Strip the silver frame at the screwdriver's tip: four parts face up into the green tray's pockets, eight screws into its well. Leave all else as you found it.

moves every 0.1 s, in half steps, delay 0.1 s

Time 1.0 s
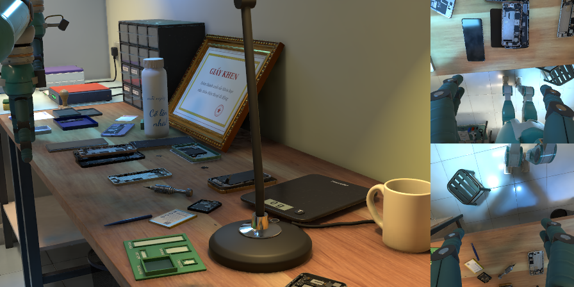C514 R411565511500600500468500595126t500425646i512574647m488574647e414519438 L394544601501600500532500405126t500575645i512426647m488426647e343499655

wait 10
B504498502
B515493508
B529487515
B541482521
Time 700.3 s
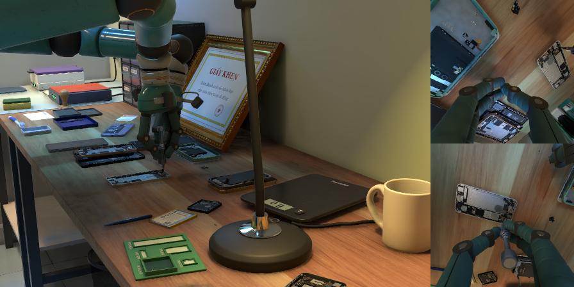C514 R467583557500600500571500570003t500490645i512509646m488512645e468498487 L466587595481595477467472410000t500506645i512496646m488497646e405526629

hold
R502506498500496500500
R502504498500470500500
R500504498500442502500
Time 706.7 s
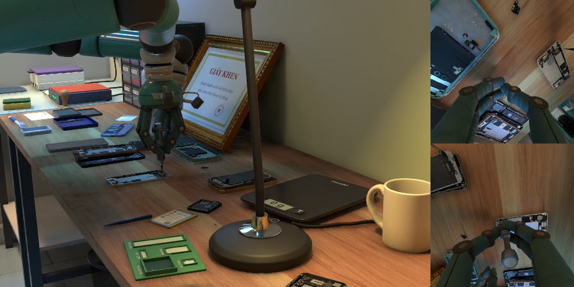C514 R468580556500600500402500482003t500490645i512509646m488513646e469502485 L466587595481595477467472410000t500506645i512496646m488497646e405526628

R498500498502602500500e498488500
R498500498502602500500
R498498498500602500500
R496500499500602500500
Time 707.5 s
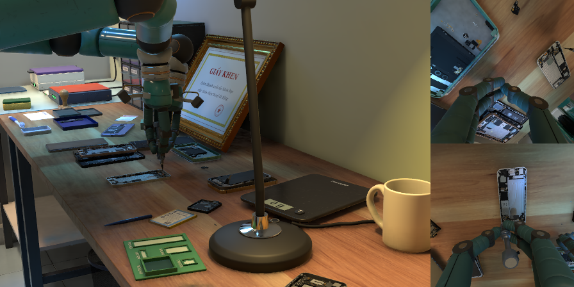C514 R467580556501600500467500595003t500491645i512509646m488513645e469499485 L466587595481595477467472410000t500506645i512496646m488497646e405526628

R498498502500596502500
R498500502502562500500
hold
R500500500t500518491i500491497m500480491
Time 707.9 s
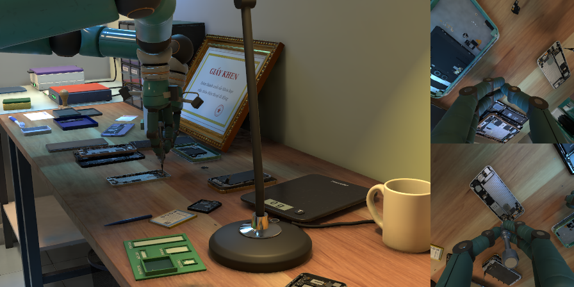C514 R467580557500600500522500597003t500491645i512509646m488513645e468497486 L466587595481595477466472410000t500506645i512496646m488497646e405526628

Rt500514493i500495498m500483493
hold
Ri500494497
hold
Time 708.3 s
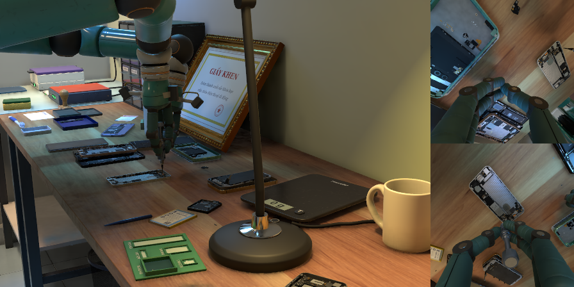C514 R467580557500600500522500598004t500490645i512510646m488513646e468497486 L466587595481595477466472410000t500506645i512496646m488497646e405526629

hold
hold
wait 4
R500500502500544500500
R500500502500588500500e497488509
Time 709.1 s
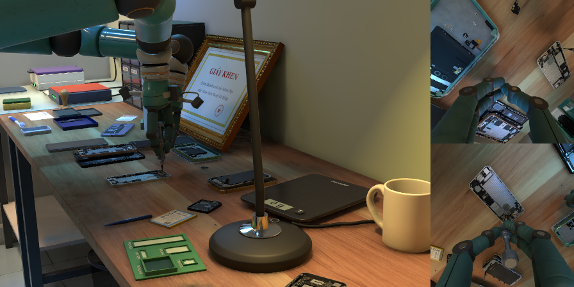C514 R467580557500600500525500597004t500490645i512510646m488513646e468497486 L466587595481595477467472410000t500506645i512496646m488497646e405526629

R498500502500606500500t500516493i500493498m500482492
R499498504500606500500t500518491i500491497m500481491
R501500504500606502500t500520490i500489496m500479490e499492506
R502500502502606500500t500521489i500489495
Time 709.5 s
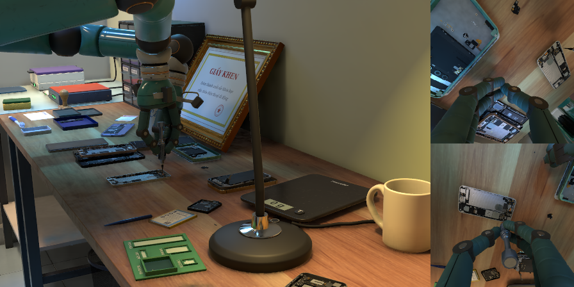C514 R467580557500600499585500552004t500490645i512509646m488513646e468495488 L466587595481595477467472410000t500506645i512496646m488497646e405526628

R502500502502606500500e495486505
R502500502502606500500m500478489
R504498501500606500500
R504498501500606500500e495484505
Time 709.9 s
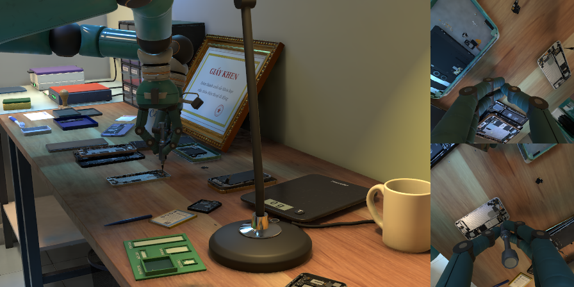C514 R467581558500600500599500487003t500491645i512509646m488513646e467493489 L466588595481595477467472410000t500506645i512496646m488497646e405526628

R502500500500606500500
R502500502502598500500
R502504502502562500500
R500510500500524500500
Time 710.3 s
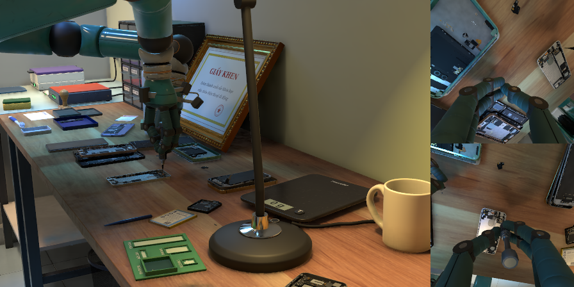C514 R468581558500600500558500418003t500491645i512509646m488513646e466491490 L466587595481595477466472410000t500506645i512496646m488497646e405526629

R500512500t500518490i500491496m500480490
R500510500t500514493i500494498m500483493
R500508500
hold
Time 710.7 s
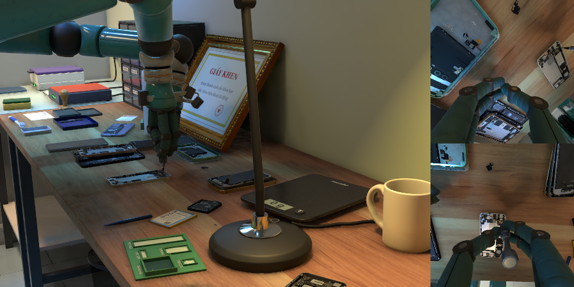C514 R468583558500600500554500416004t500490645i512509646m488513646e466492490 L466587595481595477467472410000t500506645i512496646m488497646e405526629

R500504500
hold
hold
Rt500517491i500492496m500481491
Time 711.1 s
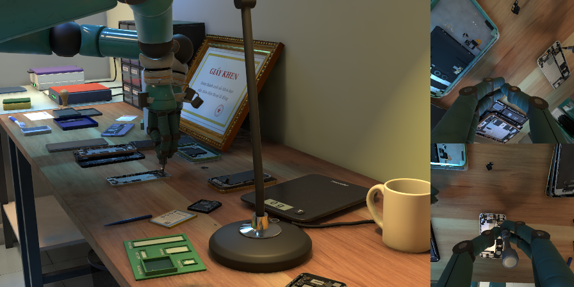C514 R468583558500600500554500416004t500490645i512509646m488513646e467492491 L466587595481595477466472410000t500506645i512496646m488497646e405526629

Rt500519490i500490495m500480490
Rt500521489i500489495m500479490
hold
hold
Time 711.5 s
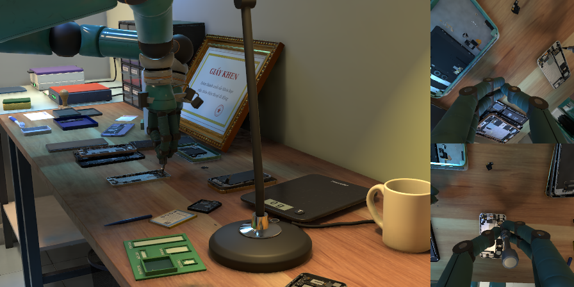C514 R468583558500600500554500416003t500491645i512509646m488513645e467492491 L466587595481595477467472410000t500506645i512496646m488497646e405526629

hold
hold
hold
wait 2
R500500500
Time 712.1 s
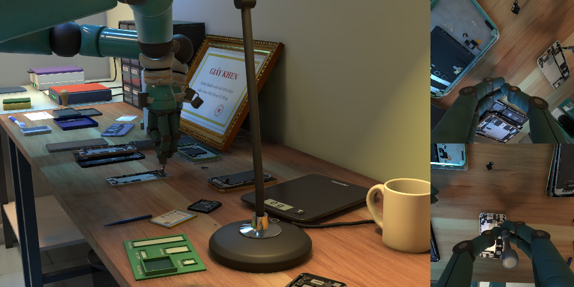C514 R468583558500600500554500416003t500491645i512509646m488513645e467492491 L466587595481595477466472410000t500506645i512496646m488497646e405526629

R500498500
Rt500518491i500491496m500480491
R502498500t500514493i500494498m500483493
R502500500
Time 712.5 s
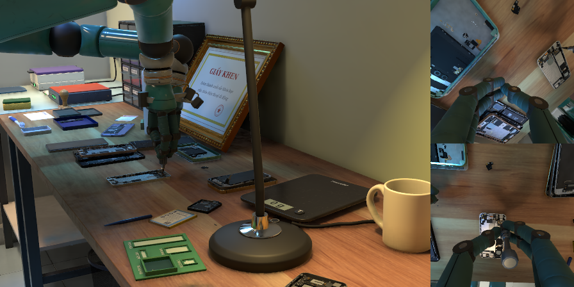C514 R468583558500600500554500416003t500490645i512509646m488513646e467492491 L466587595481595477467472410000t500506645i512496646m488497646e405526629

R500502500
R500504500
R500504500
Rt500515493i500493497m500482492
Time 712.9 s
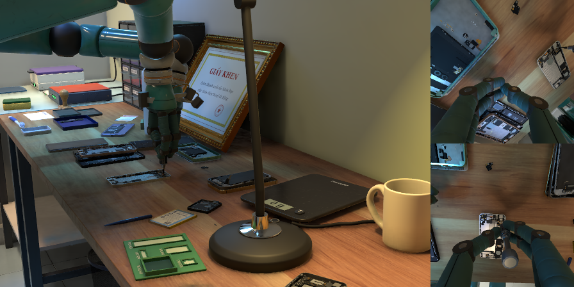C514 R468583558500600500554500416004t500490645i512510646m488513646e467492490 L466587595481595477466472410000t500506645i512496646m488497646e405526629

Rt500518491i500491496m500481491
Rt500520490i500489495m500479490
Rt500521489
Ri500489495m500478490
hold
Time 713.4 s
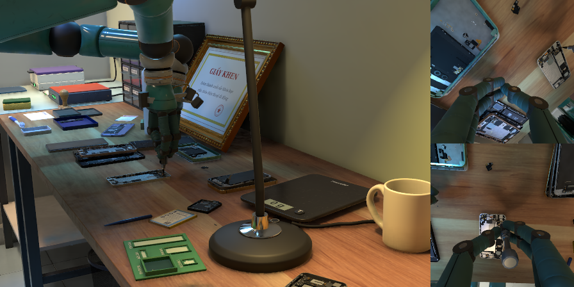C514 R468583558500600500554500416003t500491645i512509646m488513646e467492491 L466587595481595477467472410000t500506645i512496646m488497646e405526629

hold
hold
hold
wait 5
R498504500500470500500e500500500
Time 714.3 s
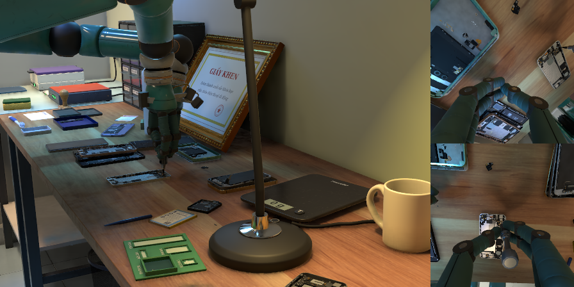C514 R468583558500600500554500416003t500491645i512509646m488513646e467492491 L466587595481595477466472410000t500506645i512496646m488497646e405526629

R498504500500436500500
R498504500498412500500
R498504498498398500500e504512497
R496504499498392500500
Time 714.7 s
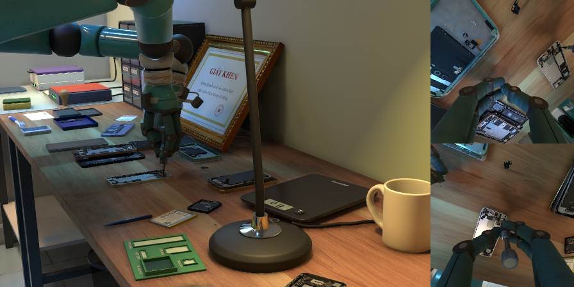C514 R468583558500600500587500451003t500491645i512509646m488513646e467494490 L466587595481595477467472410000t500506645i512496646m488497646e405526628

R496504499500392500500e503510495
R497504496500392500500
R497504496498390500500
R499504496498390500500e503510495
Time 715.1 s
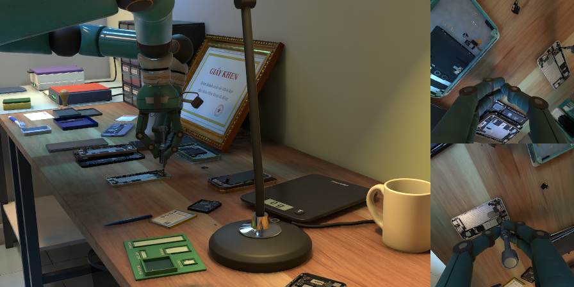C514 R467583558500600500598500518003t500491645i512509646m488513646e468495489 L466587595481595477467472410000t500506645i512496646m488497646e405526628

R499506496498390500500
R499504496498390500500
R501504496498390500500e503512493
R501506496500392500500
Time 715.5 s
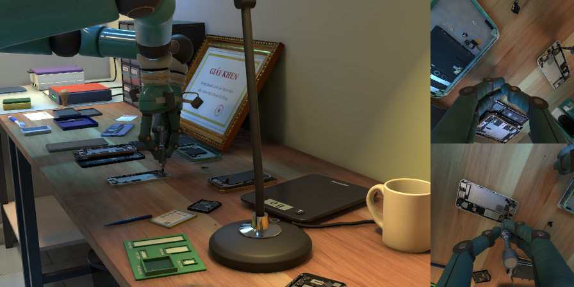C514 R467583557500600500547500588003t500491645i512509646m488513646e468498487 L466587595481595477466472410000t500506645i512496646m488497646e405526629

R501506496500398500500e501504496
R501506496498434500500
hold
hold
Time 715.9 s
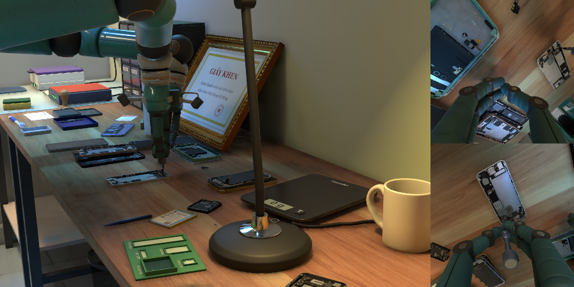C514 R467583557500600500491500600003t500491645i512509646m488513646e468498487 L466587595481595477466472410000t500506645i512496646m488497646e405526629

hold
hold
hold
hold
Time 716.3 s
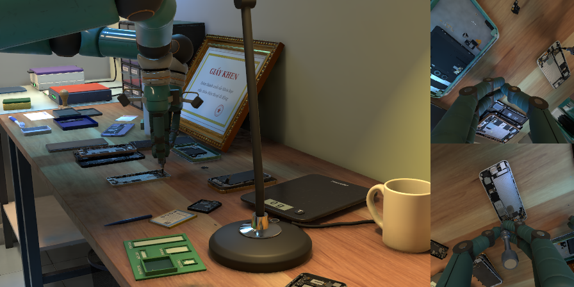C514 R467583557500600500491500600003t500491645i512509646m488513646e468498487 L466587595481595477466472410000t500506645i512496646m488497646e405526629

hold
hold
hold
hold
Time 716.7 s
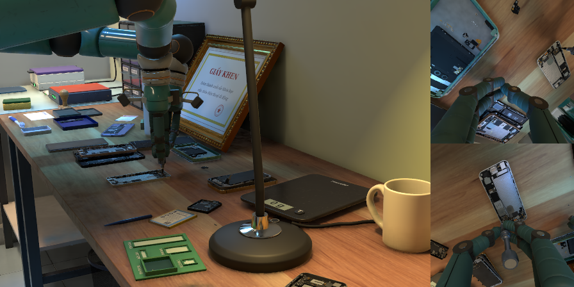C514 R467583557500600500491500600003t500491645i512509646m488513646e468498487 L466587595481595477467472410000t500506645i512496646m488497646e405526629

hold
hold
hold
R500506498500468500500
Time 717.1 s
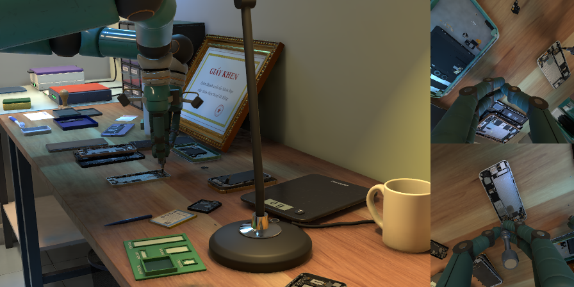C514 R467583557500600500491500600003t500491645i512509646m488513646e468498487 L466587595481595477466472410000t500506645i512496646m488497646e405526629

R500504498500434500500
R501504496498410500500
R504506497498396500500e502508498
R504504497498390500500
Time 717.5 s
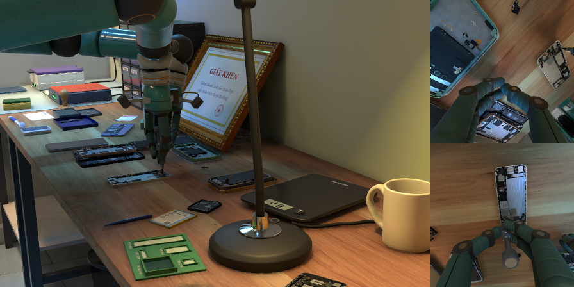C514 R467583556500600500444500583003t500491645i512509646m488513646e469500486 L466587595481595477466472410000t500506645i512496646m488497646e405526629

R502504498498388500500
R502506500498388500500e502510498
R504504499498388500500
R502504502498388500500e501506504
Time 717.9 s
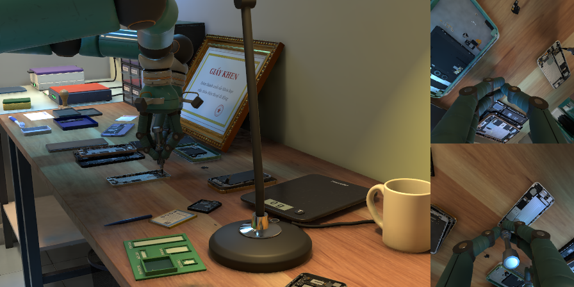C514 R468583556500600500401500517003t500491645i512509646m488513646e469502485 L466587595481595477467472410000t500506645i512496646m488497646e405526628

R502506502500390500500
R500506502500388500500e501506504
R500506502498388500500
R500504502498388500500
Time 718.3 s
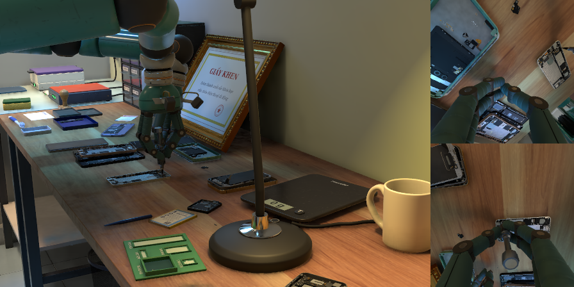C514 R468583557500600500420500440003t500491645i512509646m488513646e469503485 L466587595481595477466472410000t500506645i512496646m488497646e405526628

R500506502498396500500e501506504
R500506502500434500500
R500504500500474500500
hold
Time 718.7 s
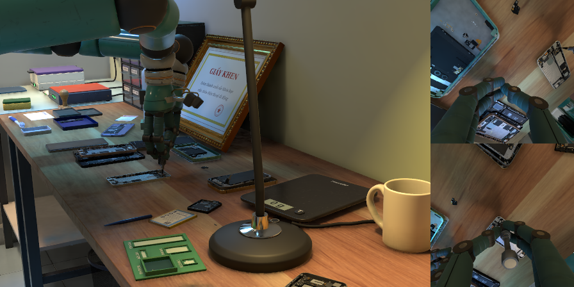C514 R468583557500600500467500406003t500491645i512509646m488513646e469504486 L466587595481595477466472410000t500506645i512496646m488497646e405526628

hold
hold
hold
hold
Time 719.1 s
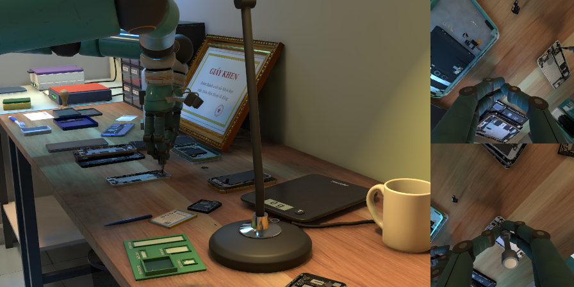C514 R468583557500600500468500405003t500491645i512509646m488513646e469504486 L466587595481595477466472410000t500506645i512496646m488497646e405526628

hold
hold
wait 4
R500502500
R500498500
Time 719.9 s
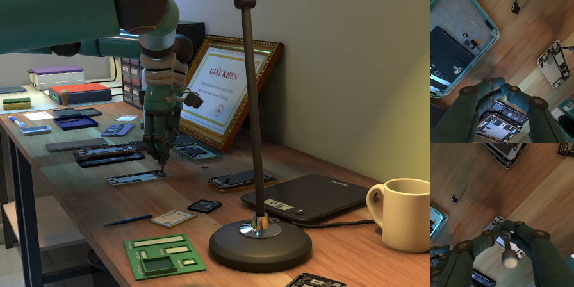C514 R468583557500600500468500405003t500491645i512509646m488513646e469504486 L466587595481595477466472410000t500506645i512496646m488497646e405526628

hold
Rt500518491i500491497m500480490
R500502500t500514493i500495498m500483492
hold
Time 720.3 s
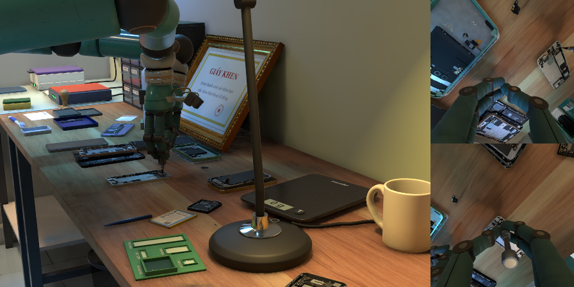C514 R468583557500600500468500405003t500490645i512509646m488513646e469504486 L466587595481595477466472410000t500506645i512496646m488497646e405526628

R500504500
R500504500
hold
Rt500516492i500492497m500481491
Rt500519491i500490496m500480490
Rt500521489i500489495m500478489
hold
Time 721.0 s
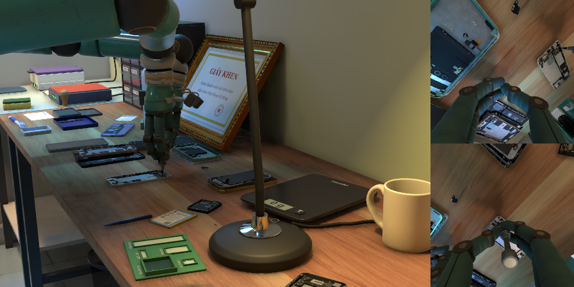C514 R468583557500600500468500405003t500490645i512509646m488513645e469504486 L466587595481595477467472410000t500506645i512496646m488497646e405526628

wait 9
R500498500
R500494500
R500494500t500518491i500491497m500480491
R500496500t500514493i500495498m500483492
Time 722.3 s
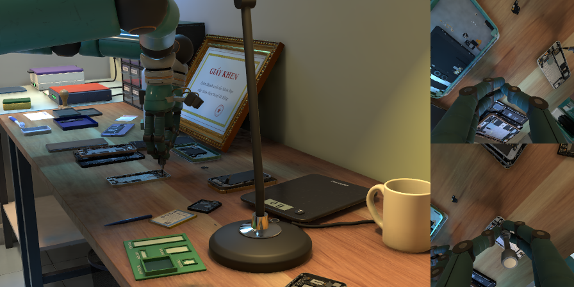C514 R468583557500600500468500405003t500490645i512509646m488512645e469503486 L466587595481595477466472410000t500506645i512496646m488497646e405526628

hold
R502500502
hold
R500502500
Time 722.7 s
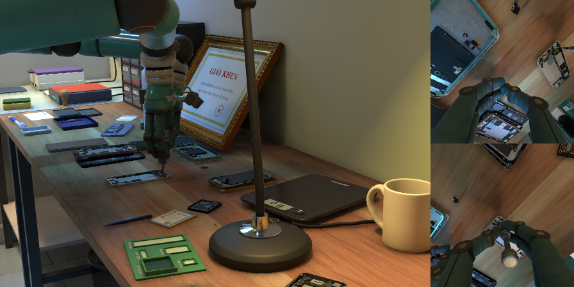C514 R469582557500600500468500405004t500490645i512509646m488513645e469503486 L466587595481595477466472410000t500506645i512496646m488497646e405526628

R500504500
R500506500
hold
R500506500t500515493i500493497m500482492
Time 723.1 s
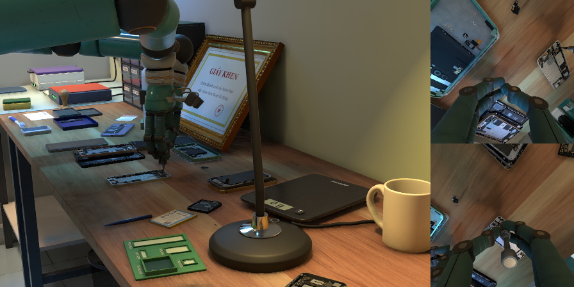C514 R469583558500600500468500405004t500490645i512509646m488513645e469504486 L466587595481595477466472410000t500506645i512496646m488497646e405526628

Rt500518491i500491496m500481491
Rt500520490i500490496m500479490
Rt500521489i500489495m500478489
hold
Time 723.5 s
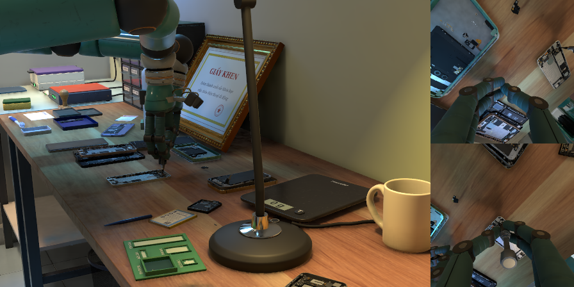C514 R469583558500600500468500405003t500490645i512509646m488512645e469504486 L466587595481595477467472410000t500506645i512496646m488497646e405526628

hold
hold
hold
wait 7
R500504498
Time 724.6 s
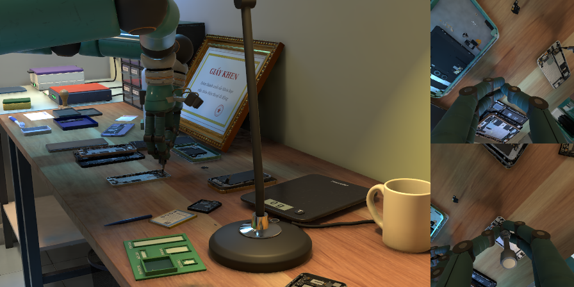C514 R469583558500600500468500405003t500490645i512509646m488512645e469504486 L466587595481595477466472410000t500506645i512496646m488497646e405526628

R500502498
R500500500
R500498500
R500496500t500518491i500492497m500480491
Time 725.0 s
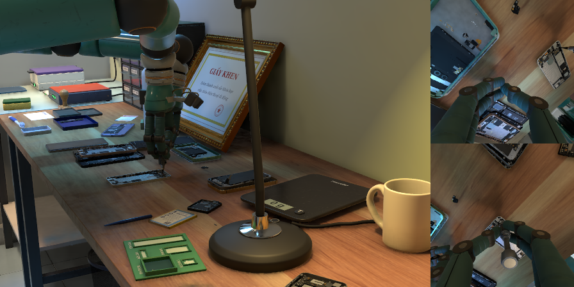C514 R469583558500600500468500405003t500490645i512509646m488512645e469504486 L466587595481595477467472410000t500506645i512496646m488497646e405526628

R500492500t500514493i500495498m500483492
R500488500
R500488500500506500500
R500492498500542500500
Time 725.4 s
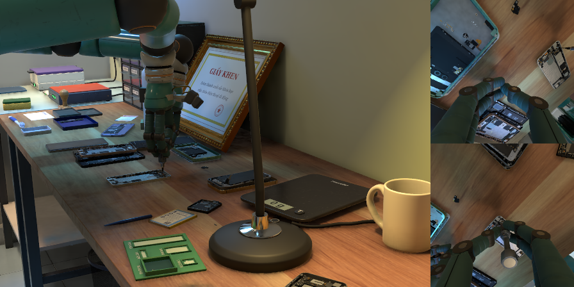C514 R469581558500600500467500405004t500490645i512509646m488512645e469503485 L466587595481595477466472410000t500506645i512496646m488497646e405526628

R500498498500580500500e499494496
R499500496500600500500
R499500496500604500500t500517492i500492497m500482492e498490502
R500500498502604500500t500519490i500491496m500480490
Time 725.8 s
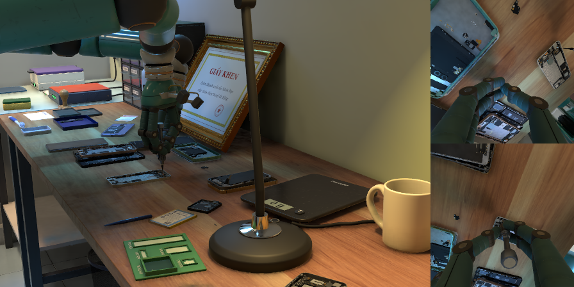C514 R469581557500600500421500439004t500490645i512509646m488512645e469501485 L466587595481595477467472410000t500506645i512496646m488497646e405526628

R500500498502604500500t500521489i500489496m500478490
R499500496500604500500e498488500
R498500498500602500500
R496498501500602500500i500489495m500478489
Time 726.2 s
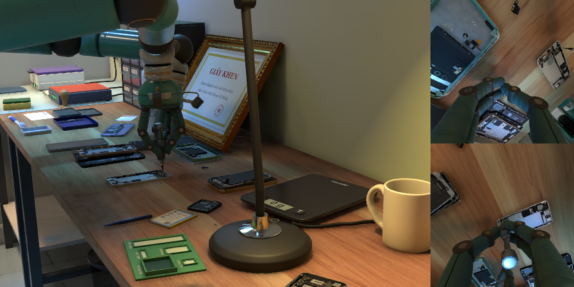C514 R468581556500600500401501511003t500490645i512509646m488512646e469500485 L466587595481595477466472410000t500506645i512496646m488497646e405526629

R496500501502602502500e498492502
R498500500502604500500
R498500500500604500500
R496500501500604500500e499494504
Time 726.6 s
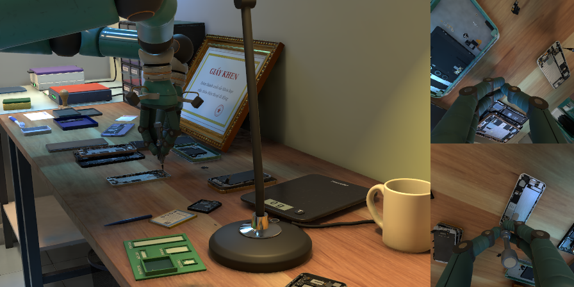C514 R468580556500600500435500576003t500490645i512509646m488512646e468498486 L466587595481595477466472410000t500506645i512496646m488497646e405526628

R496500501502604500500
R498500502502604500500e499486504
R498500502500596502500
R498498502500560502500
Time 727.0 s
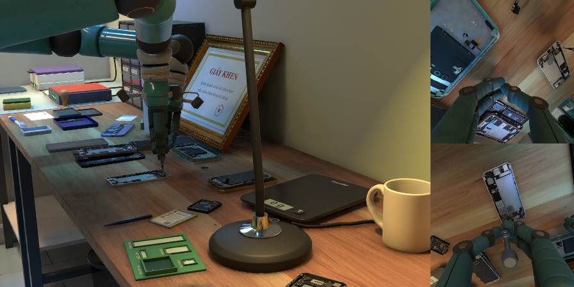C514 R467581557500600500496500600003t500490645i512509646m488512646e468497486 L466587595481595477467472410000t500506645i512496646m488497646e405526628

R500500500500522500500
Rt500518490i500491496m500480490
R500500500500500500500t500514493i500495497m500483492
hold
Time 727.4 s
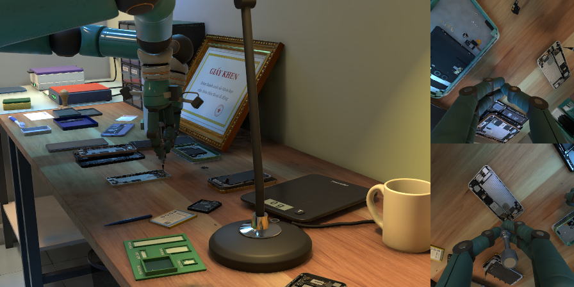C514 R467581557500600500523500597003t500490645i512509646m488512645e468496487 L466587595481595477466472410000t500506645i512496646m488497646e405526628

hold
Ri500494498
hold
hold
